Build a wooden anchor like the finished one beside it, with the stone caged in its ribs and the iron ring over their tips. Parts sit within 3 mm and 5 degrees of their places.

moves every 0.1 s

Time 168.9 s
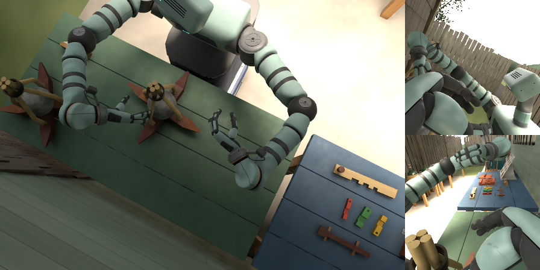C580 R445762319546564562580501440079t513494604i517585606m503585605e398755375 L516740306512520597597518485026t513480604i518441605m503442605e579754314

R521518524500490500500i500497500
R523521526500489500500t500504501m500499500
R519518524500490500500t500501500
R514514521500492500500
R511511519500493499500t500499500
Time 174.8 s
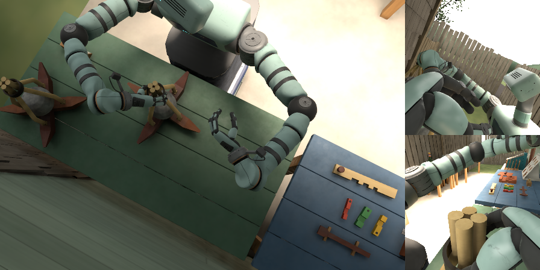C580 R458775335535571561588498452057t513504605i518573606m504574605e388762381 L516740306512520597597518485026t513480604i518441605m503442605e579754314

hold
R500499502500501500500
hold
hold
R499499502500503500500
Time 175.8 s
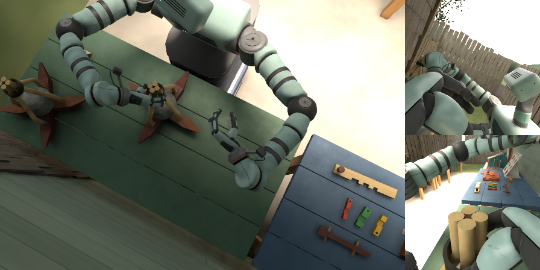C580 R458775335543571555580499439057t512504604i518573606m504574605e384762386 L516740306512520597597518485026t513480604i518441605m503442605e579754314

R500499502499507500500
R499499502500507500500
hold
R500499501t502517499i498490499
hold
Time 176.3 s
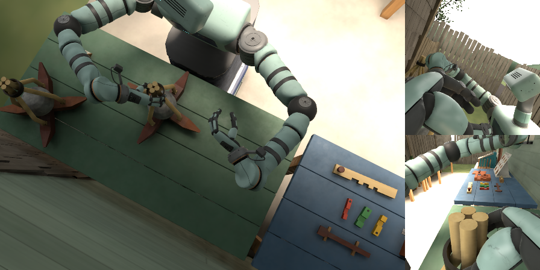C580 R458775335548571551574498433057t512504604i518573606m504574605e382761389 L516740306512520597597518485026t513480604i518441605m503442605e579754314

hold
Rt502516500i499492500m500494500
Rt501511500i499495500m500496500
Rt500504500i500498500m500499500
Rt500499500i500501500m500501500
Rt500499500
Rt500498500i500502500m500502500
Rt500498500i500502500m500502500
Rt500495500i500506500m500505500
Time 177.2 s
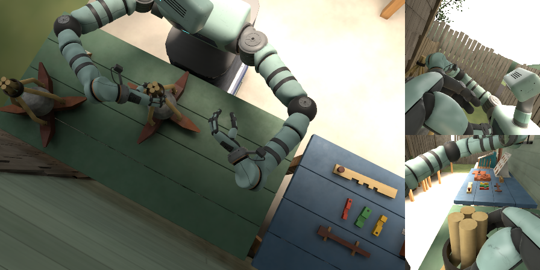C580 R458775335548571551574498433063t513501604i518575605m504576605e382761389 L516740306512520597597518485026t513480604i518441605m503442605e579754314

Rt500497500
hold
hold
R499498501t500498500i500503500m500503500
R494493495t500495500i500505500m500505500
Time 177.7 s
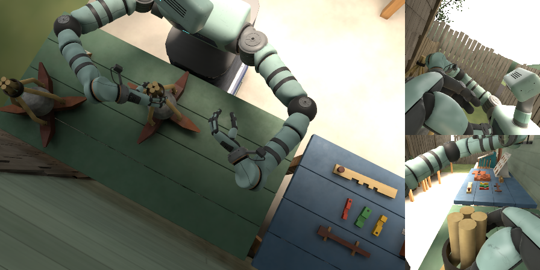C580 R457775335548571551574498433071t513497604i518581605m504581605e382761389 L516740306512520597597518485026t513480604i518441605m503442605e579754314

R488487489
R485484486
R483482484
R480479480
R478477478
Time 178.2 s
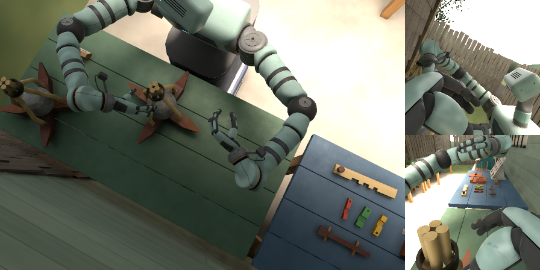C580 R449767326548571551574498433080t513493604i518585605m504585605e387757384 L516740306512520597597518485026t513480604i518441605m503442605e579754314

R481480482
R486485487
R492492493
hold
hold
hold
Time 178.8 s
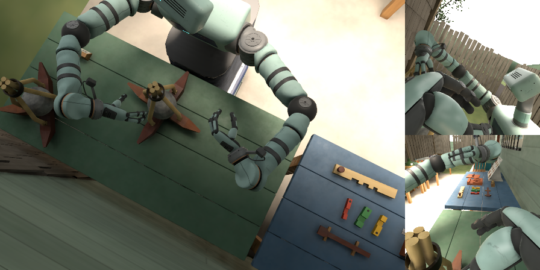C580 R442760319548571551574498433080t513493604i518585605m504585605e393753380 L516740306512520597597518485026t513480604i518441605m503442605e579754314

hold
R502495507496499500500t500503500i500498500m500497500
R504491512491498500500t500509500i500493500m500491500
R506486516487497501500t500512500i500489500m500488500
R508483520485496502500t500505500i500496500m500499500
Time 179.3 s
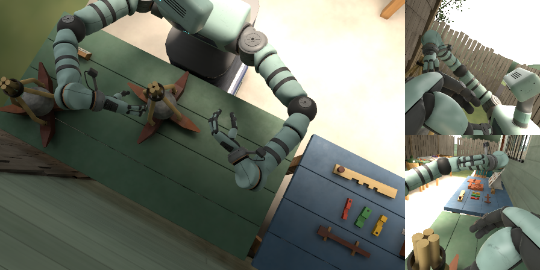C580 R444757323545579541577490437062t513502605i518577606m504576605e390752384 L516740306512520597597518485026t513480604i518441605m503442605e579754314

R509483521484495502500t500505500i500497500m500498500
R509484521483495502500m500498500
R509486520483495502500i500497500m500495500
R509488519484495502500i500497500
R508491517484495503500i500501500m499500500
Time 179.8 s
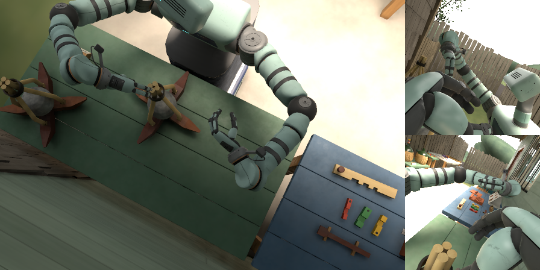C580 R449750333538591518583475450056t513505605i518574606m504574605e384750392 L516740306512520597597518485026t513480604i518441605m503442605e579754314

R507493516484494503500t500505500i500499500m500499500
R507496516484493504500t500501500m500499500
R506498514484493504500t500502500i500499500
R504500512485493504500t500504500i500497500m500497500
R503502512485492504500t500499500i500499500m500499500
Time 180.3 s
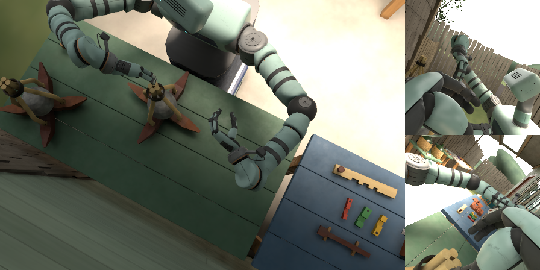C580 R452749338531595496590469468053t513508605i518574606m504572605e381749398 L516740306512520597597518485026t513480604i518441605m503442605e579754314

R503502511485492505500
R502503509486491505500m500501500
R501504508486491504500
R501505508486491504500
R500505508487490505500
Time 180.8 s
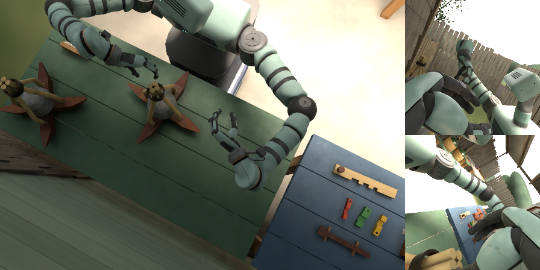C580 R453752342525593471596473495053t513507605i518573606m504572605e378752402 L516740306512520597597518485026t513480604i518441605m503442605e579754314

R500504506487489505500
R499503506486489505500
R499503506487490504500
R499503505487490504500
R498502505487489504500
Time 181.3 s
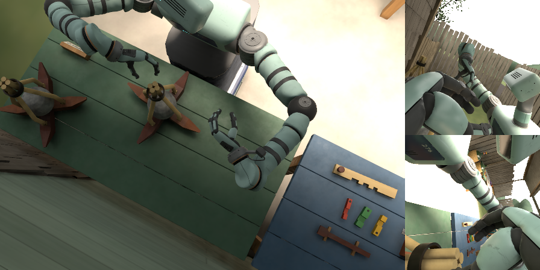C580 R452755344525585453596483520054t513507605i518573606m504572605e376754404 L516740306512520597597518485026t513480604i518441605m503442605e579754314

R498501505487489504500
R499500505487489504500
R499499506487489503500
R499499506488490503500
R499498505490492503500
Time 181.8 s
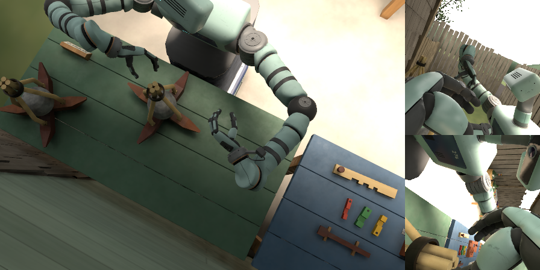C580 R452755346531573439591497542054t513507605i518573606m504572605e375757405 L516740306512520597597518485026t513480604i518441605m503442605e579754314

R500498504493494502500
hold
R500499502499499500500
R500499501
hold
hold
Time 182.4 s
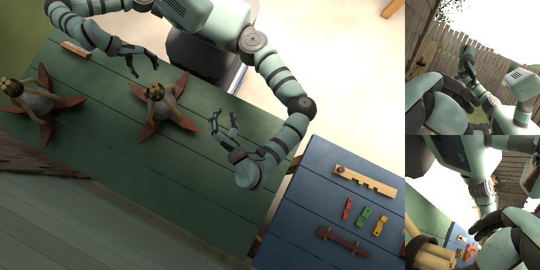C580 R452754346532571437589500546054t513507605i518573606m504572605e374758406 L516740306512520597597518485026t513480604i518441605m503442605e579754314

hold
R503505495i500501500
R507512489t500505500i500498500m500498500
R508516486t500501500i500499500
R508516486t500502500i500500499m500499500
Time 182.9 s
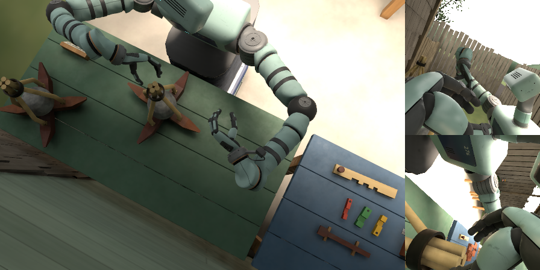C580 R454760341532571437589500546050t513509605i518572606m504571605e375760402 L516740306512520597597518485026t513480604i518441605m503442605e579754314

R507512489t500505500i500497500m500498500
R505509493t500501500m500498500
R504507495t500503500
R503506495t499499500
R502504497
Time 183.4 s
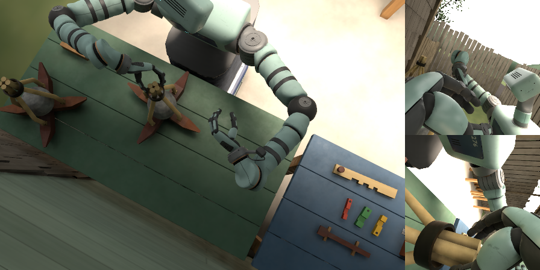C580 R457766336532571437589500546046t513511605i517569606m504569605e377762398 L516740306512520597597518485026t513480604i518441605m503442605e579754314

hold
Rt500499500
Rt500502500i500497500m500497500
Rt500508500i500492500m500492500
Rt500501500i500497500m500497500
Rt500506499i500497499m500498499
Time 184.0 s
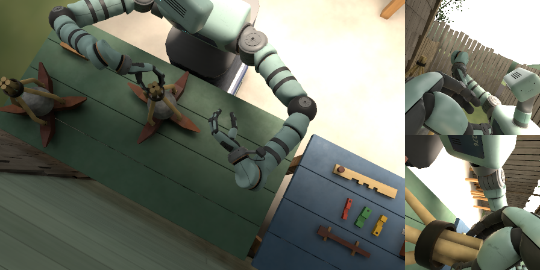C580 R457766336532571437589500546038t513514605i517564606m504564605e377763397 L516740306512520597597518485026t513480604i518441605m503442605e579754314

Rt500502500i500497500m500498500
Rt500504500i500494500m500495500
Rt500504500
Rt500504500i500496500m500495500
Rt500503499i500498499m500501500
Rt501505499i500497499m500500499
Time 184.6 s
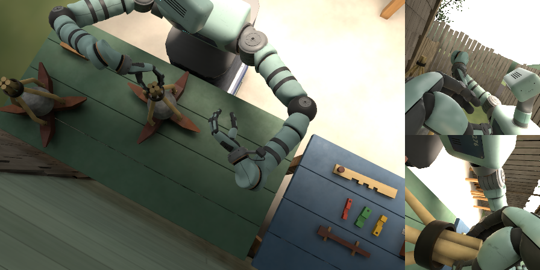C580 R457766336532571437589500546030t513518605i517560606m504560605e377763397 L516740306512520597597518485026t513480604i518441605m503442605e579754314

Rt501507499i500495499m500498499
hold
Rt500506499
hold
hold
R500498502500502500500m500498500
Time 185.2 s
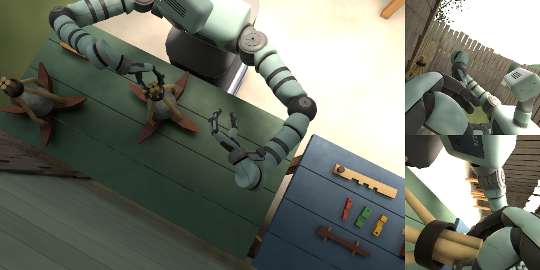C580 R457766336532571437589500546029t513519604i518559605m504560605e377763397 L516740306512520597597518485026t513480604i518441605m503442605e579754314

R500498502500504500500
R500498502500506500500
R501498502500508500500
R501498502500508500500
R501498502499508500500
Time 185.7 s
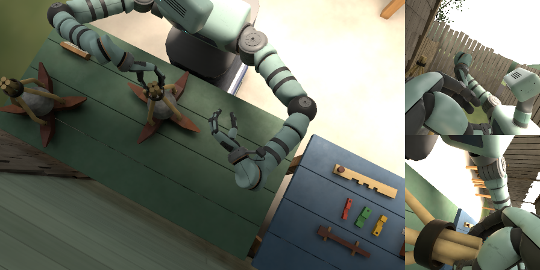C580 R457766336524571434594500534028t512519604i518558605m504561605e376761400 L516740306512520597597518485026t513480604i518441605m503442605e579754314

R501499502499507500500m500497499
R500499502500506500500t501506499i500498499
R500498502500505500500
R500498501500504500500i500498500
R500499501i500498500
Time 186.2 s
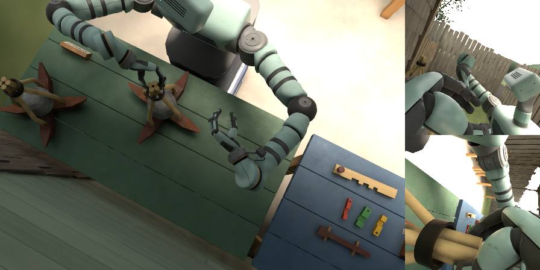C580 R457766336517571431597500524028t512519604i518558605m504561605e376759402 L516740306512520597597518485026t513480604i518441605m503442605e579754314

hold
hold
R500498501500501500500e500496502
R501498501500503500500e501494502
R501499501500504500500e500498501
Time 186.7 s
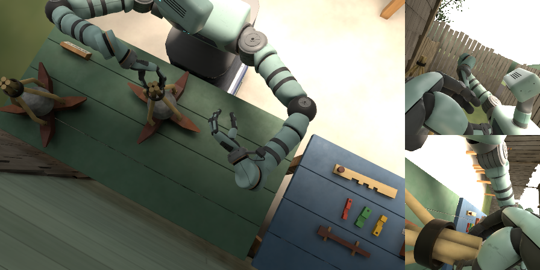C580 R457766336515571431598500522028t512519604i518558605m504561605e376757402 L516740306512520597597518485026t513480604i518441605m503442605e579754314

R501499501500504500500e501499499
R501499501500503500500
R501499501500502500500
hold
hold
R501498500t502506499
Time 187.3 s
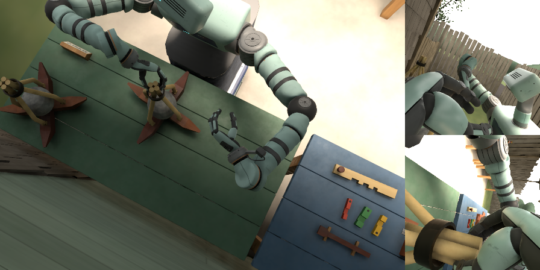C580 R458766336513571431598500518028t512519604i518557605m504561605e376756403 L516740306512520597597518485026t513480604i518441605m503442605e579754314

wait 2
Rt501504500i500499500
Rt500501500m500499500
Rt500499500i500501500m500501500
Rt500499500i500502500m500502500
R500499501t500498500i500503500m500502500
Rt500498500i500503500m500503500
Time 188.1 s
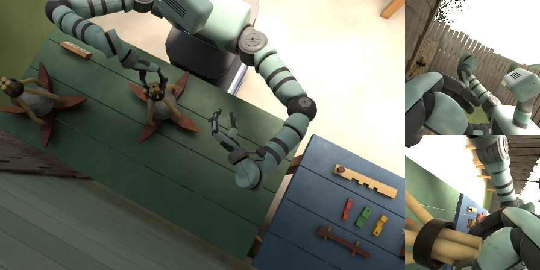C580 R458766335513571431598500518032t513517605i518559605m504562605e376756402 L516740306512520597597518485026t513480604i518441605m503442605e579754314

Rt500494500i500507500m500506500
Rt500491500i500511500m500510500
Ri500510500m500507500
hold
hold
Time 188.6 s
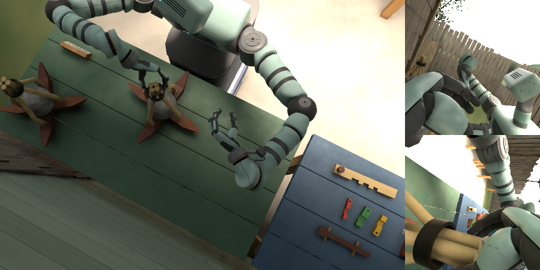C580 R458766335513571431598500518051t513508605i518571605m504571605e376756402 L516740306512520597597518485026t513480604i518441605m503442605e579754314

hold
R500498502t500498500i500502500m500502500
R499494506
R499490510
R499488512
R498487513
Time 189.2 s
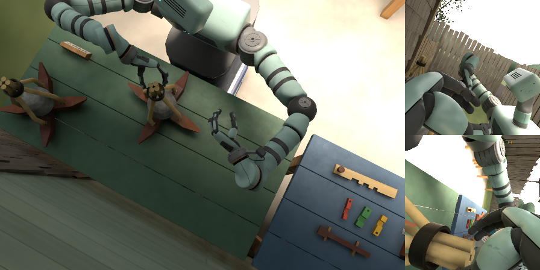C580 R458763338513571431598500518055t513506605i518573605m504573605e376755404 L516740306512520597597518485026t513480604i518441605m503442605e579754314

R497484516
R497481519
R497481518
R498485515
R499491509
